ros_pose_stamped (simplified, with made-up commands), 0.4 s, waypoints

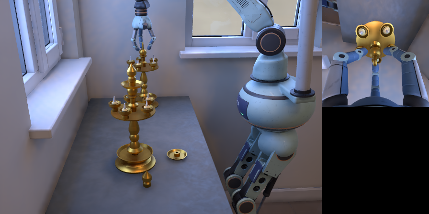R 530 -212 307, -1 -1 -100, 94 -34 -1, 44, tips 0 -30 146, 26 15 147, -26 15 146. Base. Camera 525 1345 648, -5 -92 -39, -100 5 -1
pose: {position: {x: 0.5300, y: -0.2115, z: 0.3068}, orientation: {x: 0.818, y: 0.575, z: -0.008, w: 0.001}}
gripper: {position: 0.0439}
thumb: {thumb_x: 0.0000, thumb_y: -0.0297, thumb_z: 0.1465}
index: {index_x: 0.0264, index_y: 0.0150, index_z: 0.1470}
middle: {middle_x: -0.0258, middle_y: 0.0149, middle_z: 0.1464}
base: {forward: 0.0000, left: 0.0000, turn_left: 0.000}

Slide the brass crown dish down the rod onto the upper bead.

pose: {position: {x: 0.5209, y: -0.1698, z: 0.3625}, orientation: {x: 0.791, y: 0.611, z: -0.011, w: -0.001}}
gripper: {position: 0.0341}
thumb: {thumb_x: 0.0000, thumb_y: -0.0258, thumb_z: 0.1465}
index: {index_x: 0.0217, index_y: 0.0126, index_z: 0.1470}
middle: {middle_x: -0.0221, middle_y: 0.0126, middle_z: 0.1464}
base: {forward: -0.0001, left: 0.0000, turn_left: 0.000}
